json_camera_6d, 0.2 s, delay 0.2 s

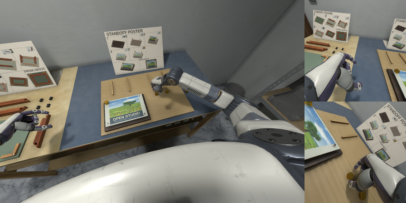R 29 -71 700, 1 56 83, -68 -61 41, 26, tips 15 18 124, 15 75 125, 7 44 74, -10 40 66, -21 39 59. L -485 85 466, 48 8 87, 66 63 -42, 38, tips 11 -9 124, 21 -88 125, 5 -36 72, -9 -34 63, -20 -35 59. Base. Head -15 56. Camera 584, 0 -56 -83
{"right": {"position": [0.029, -0.071, 0.700], "rotation": [-0.733, 0.569, -0.374, -0.680, -0.607, 0.411], "gripper": 0.026, "thumb": [0.015, 0.018, 0.124], "index": [0.015, 0.075, 0.125], "middle": [0.007, 0.044, 0.074], "ring": [-0.010, 0.040, 0.066], "little": [-0.021, 0.039, 0.059]}, "left": {"position": [-0.485, 0.085, 0.466], "rotation": [0.577, -0.777, -0.252, 0.658, 0.625, -0.419], "gripper": 0.038, "thumb": [0.011, -0.009, 0.124], "index": [0.021, -0.088, 0.125], "middle": [0.005, -0.036, 0.072], "ring": [-0.009, -0.034, 0.063], "little": [-0.020, -0.035, 0.059]}, "base": [0.000, 0.000, 0.000], "head": [-0.262, 0.979]}

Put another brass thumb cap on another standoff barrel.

{"right": {"position": [0.030, -0.061, 0.713], "rotation": [-0.733, 0.569, -0.374, -0.680, -0.606, 0.412], "gripper": 0.015, "thumb": [0.015, 0.026, 0.124], "index": [0.015, 0.066, 0.125], "middle": [0.007, 0.044, 0.074], "ring": [-0.010, 0.040, 0.066], "little": [-0.021, 0.039, 0.059]}, "left": {"position": [-0.485, 0.085, 0.466], "rotation": [0.577, -0.777, -0.253, 0.658, 0.625, -0.419], "gripper": 0.037, "thumb": [0.011, -0.009, 0.124], "index": [0.022, -0.087, 0.125], "middle": [0.005, -0.036, 0.072], "ring": [-0.009, -0.034, 0.064], "little": [-0.020, -0.035, 0.059]}, "base": [0.000, 0.000, 0.000], "head": [-0.263, 0.979]}
